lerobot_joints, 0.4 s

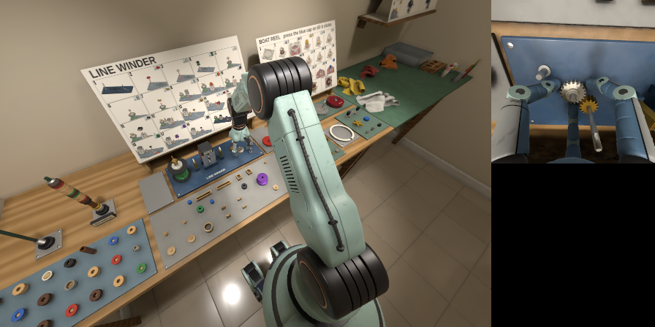R joints 11 41 85 3 46 -75, 539 -112 17, 0 0 -100, 46 89 0, 47, tips 0 -31 147, 27 15 147, -28 16 146. Torso joints 246. Base. Camera 37 171 669, 50 -32 -80, -53 -85 0
{"j1.pos": 11.3, "j2.pos": 41.0, "j3.pos": 84.6, "j4.pos": 2.7, "j5.pos": 45.6, "j6.pos": -75.4, "grip.pos": 33, "thumb_x.pos": 0.0, "thumb_y.pos": -31.3, "thumb_z.pos": 146.6, "index_x.pos": 27.2, "index_y.pos": 15.3, "index_z.pos": 146.8, "middle_x.pos": -27.9, "middle_y.pos": 16.3, "middle_z.pos": 146.3, "t1.pos": 245.8, "forward.pos": 0.0, "left.pos": 0.0, "turn_left.pos": 0.0}

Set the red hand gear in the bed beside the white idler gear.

{"j1.pos": 11.4, "j2.pos": 39.1, "j3.pos": 84.5, "j4.pos": 2.6, "j5.pos": 47.6, "j6.pos": -75.3, "grip.pos": 33, "thumb_x.pos": 0.0, "thumb_y.pos": -31.0, "thumb_z.pos": 146.6, "index_x.pos": 28.1, "index_y.pos": 16.0, "index_z.pos": 146.8, "middle_x.pos": -27.4, "middle_y.pos": 15.8, "middle_z.pos": 146.2, "t1.pos": 245.8, "forward.pos": 0.0, "left.pos": 0.0, "turn_left.pos": 0.0}
